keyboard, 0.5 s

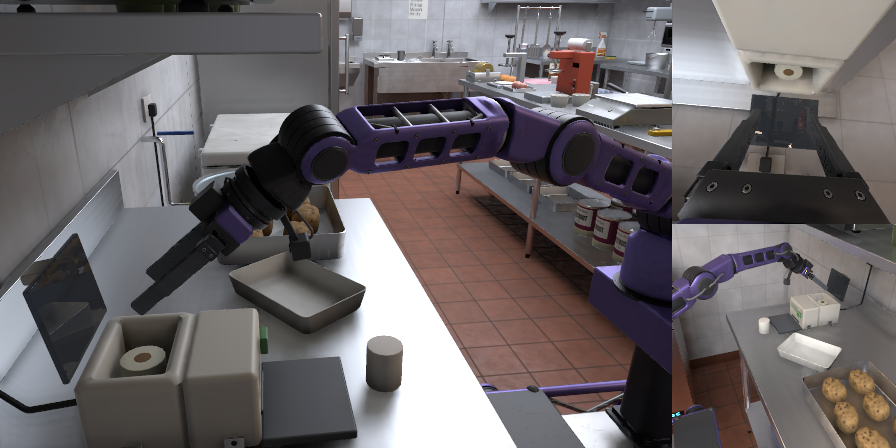R -207 284 546, -77 64 -9, 12 1 -99, 68. Camera 459, 0 36 93, 100 0 0

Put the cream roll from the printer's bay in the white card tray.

> a20 f55 s5 j1
